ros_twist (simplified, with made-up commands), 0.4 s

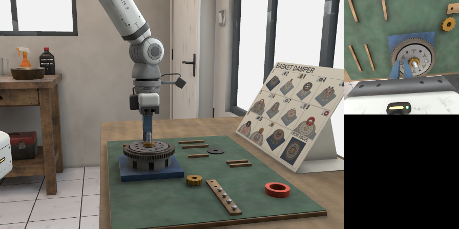R 475 289 909, 0 0 -100, 17 -99 0, 10. Base. Camera 522 -593 1155, 2 98 -21, 100 -2 0

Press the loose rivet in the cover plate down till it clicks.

twist: {linear: {x: 0.000, y: -0.001, z: 0.004}, angular: {x: 0.00, y: 0.00, z: 0.00}}
gripper: {position: 0.025}
cmd_vel: {linear: {x: 0.000, y: 0.000}, angular: {z: 0.000}}
